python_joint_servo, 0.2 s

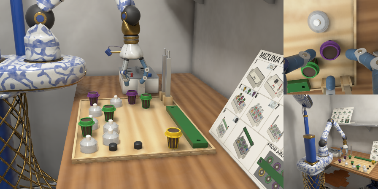R joints -9 33 -35 124 36 33 -104, 415 -130 106, 1 0 -100, 61 79 1, 59, tips 0 -38 147, 32 19 147, -32 19 146. Torso joints 585. Base. Camera 278 -1319 394, 14 95 -28, 99 -15 0
arm.servo_j([-0.161, 0.573, -0.604, 2.163, 0.620, 0.569, -1.814])
arm.gripper.move(0.059)
arm.move_thumb(0.000, -0.038, 0.147)
arm.move_index(0.032, 0.019, 0.147)
arm.move_middle(-0.032, 0.019, 0.146)
torso.move(0.585)
base.move(0.000, 0.000, 0.000)

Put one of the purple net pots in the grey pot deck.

arm.servo_j([-0.133, 0.608, -0.566, 2.167, 0.651, 0.523, -1.839])
arm.move_thumb(0.000, -0.037, 0.147)
arm.move_index(0.033, 0.019, 0.147)
arm.move_middle(-0.033, 0.019, 0.146)
